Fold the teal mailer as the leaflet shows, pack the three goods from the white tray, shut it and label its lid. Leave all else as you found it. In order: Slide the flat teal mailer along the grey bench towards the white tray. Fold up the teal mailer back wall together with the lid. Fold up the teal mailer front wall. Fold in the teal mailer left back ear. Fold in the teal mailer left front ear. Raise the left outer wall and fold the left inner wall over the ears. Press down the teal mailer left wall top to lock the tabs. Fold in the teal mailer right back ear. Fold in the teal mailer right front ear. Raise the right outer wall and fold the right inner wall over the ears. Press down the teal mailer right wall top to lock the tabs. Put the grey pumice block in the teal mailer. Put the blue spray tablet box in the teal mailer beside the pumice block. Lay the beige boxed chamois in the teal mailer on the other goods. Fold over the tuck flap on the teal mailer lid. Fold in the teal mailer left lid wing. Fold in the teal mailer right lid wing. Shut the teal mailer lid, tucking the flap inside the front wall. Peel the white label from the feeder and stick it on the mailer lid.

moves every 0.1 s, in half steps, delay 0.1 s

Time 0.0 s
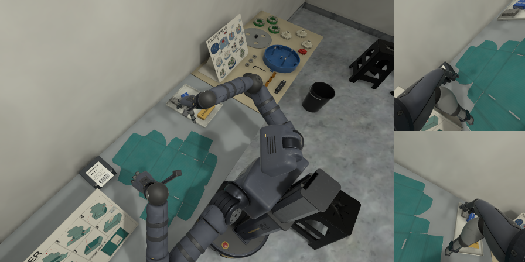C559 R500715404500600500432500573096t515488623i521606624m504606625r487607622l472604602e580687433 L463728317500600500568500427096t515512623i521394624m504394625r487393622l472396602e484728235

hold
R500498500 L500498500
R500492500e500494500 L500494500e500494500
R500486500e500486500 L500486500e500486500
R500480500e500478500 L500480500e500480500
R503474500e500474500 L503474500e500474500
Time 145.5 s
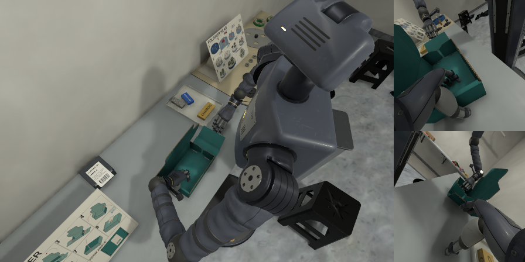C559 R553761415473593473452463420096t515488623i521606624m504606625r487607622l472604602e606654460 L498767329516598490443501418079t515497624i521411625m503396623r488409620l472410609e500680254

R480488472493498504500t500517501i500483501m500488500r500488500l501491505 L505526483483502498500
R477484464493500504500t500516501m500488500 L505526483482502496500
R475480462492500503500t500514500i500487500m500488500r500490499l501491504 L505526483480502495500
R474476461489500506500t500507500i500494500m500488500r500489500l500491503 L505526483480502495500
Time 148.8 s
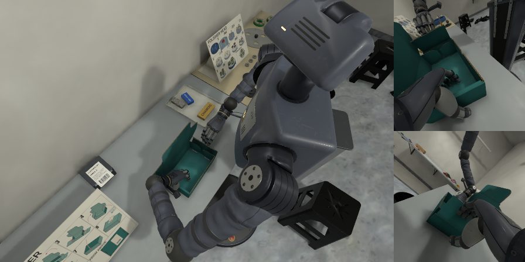C559 R533746385465585459458447426057t515511624i521582625m504583625r487584622l472586609e601662457 L498766329523596485443501418078t515497624i521411625m503398624r488409620l472410609e499681257

R497502497
Ri500502500
hold
hold
R480498472506502497500i501501500
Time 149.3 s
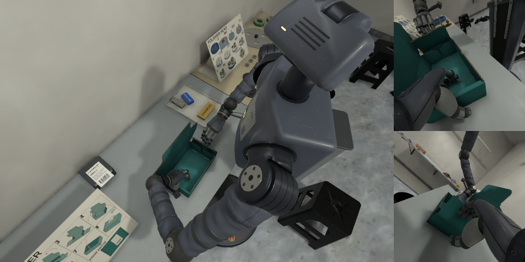C559 R533746385465585459458447426057t515511624i520584625m504583625r487584622l472586609e601663457 L498766329523596485443501418078t515497624i521411625m503398624r488409620l472410609e499681257

R463498446510502496500
R459504439514502491500
R466516446515502490500
R474526461515500490500
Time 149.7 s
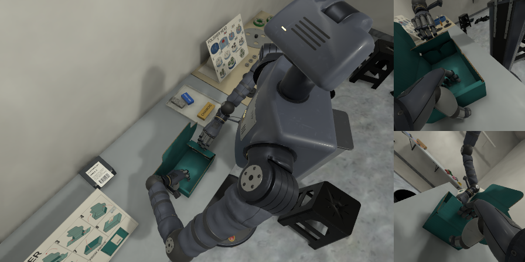C559 R528747376468588465455453424058t515511624i521584625m504583625r487584622l472586609e595667456 L498766329523596485443501418078t515497624i521411625m503398624r488409620l472410609e499681257

R481536471515500490500
R488540483520502488500
R494540492522504485500i500499500m500501500
R497538500518502487500
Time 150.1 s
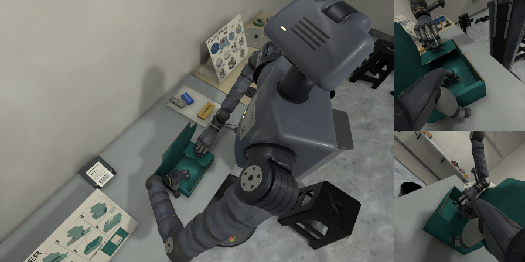C559 R524754370475594476451467419058t515511624i521584625m504582625r487584622l472586609e583672456 L498766329523596485443501418078t515497624i521411625m503398624r488409620l472410609e499681257

R500536506515500490500
R502530507515502490500i500499500
R502526507520502488500i500498500
R500524506524502484500
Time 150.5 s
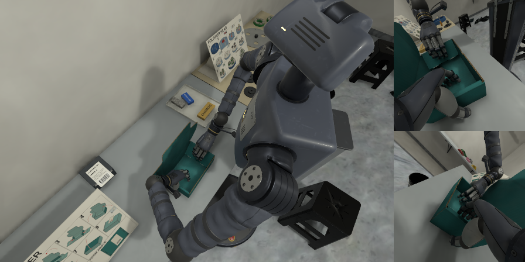C559 R524761371483598489448481417058t515511624i521584625m504583625r487584622l472586609e573673456 L498766329523596485443501418078t515497624i521411625m503398624r488409620l472410609e499681257

R502520504525502482500e432498493
R500512503517502488500
Rm500499501
R500500500501500499500i499498501
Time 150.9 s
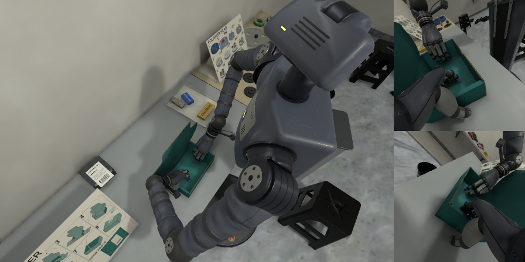C559 R525765373492600504446499416058t515511624i521584625m504584625r487584622l472586609e562672455 L498766329523596485443501418078t515497624i521411625m503397624r488408619l472410609e499681257

hold
Ri499497500
R499502501t501508500i500501499m500501499r500493500
Rt503523500r499488501
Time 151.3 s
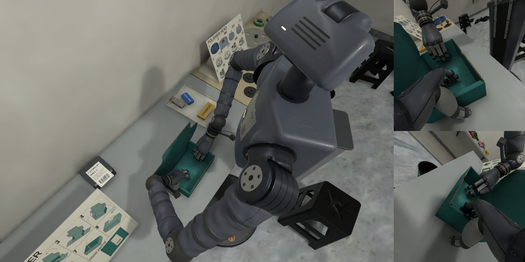C559 R525765373493600504446500416058t515511624i520583626m504583626r487584622l472586609e561672455 L498766329523596485443501418078t515497624i521411625m503397624r488408620l472410609e499681257

Rt503530498r499482497
Rt503529496i501487500m500487500r498482496
Rt503523495i502492502m499491503r499482495
Rt504526491i501481497m500482495r500483494
